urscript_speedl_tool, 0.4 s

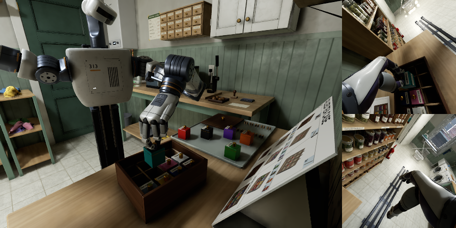R -496 21 318, 0 100 0, -57 0 -82, 96, tips 15 -12 123, 21 106 124, 4 106 125, -13 107 122, -28 104 102. L -50 217 394, 0 100 0, 59 0 81, 5, tips 14 -35 124, 24 -55 125, 6 -56 125, -10 -42 59, -22 -40 54. Base. Camera 376, 0 32 95, 100 1 0

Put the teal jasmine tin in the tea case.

speedl(in_tool([0.000, 0.000, 0.000, 0.00, 0.00, 0.00]), a=5) # right
rq_move(0) # right
set_thumb([0.000, 0.000, 0.000]) # right
set_index([0.000, 0.000, 0.000]) # right
set_middle([0.000, 0.000, 0.000]) # right
set_ring([0.000, 0.000, 0.000]) # right
set_little([0.000, 0.000, 0.000]) # right
speedl(in_tool([0.002, 0.002, 0.102, 0.04, 0.01, -0.02]), a=5) # left
rq_move(255) # left
set_thumb([0.000, 0.000, 0.000]) # left
set_index([0.000, 0.000, 0.000]) # left
set_middle([0.000, 0.000, 0.000]) # left
set_ring([0.000, 0.000, 0.000]) # left
set_little([0.000, 0.000, 0.000]) # left
set_base([0.000, 0.000, 0.000])
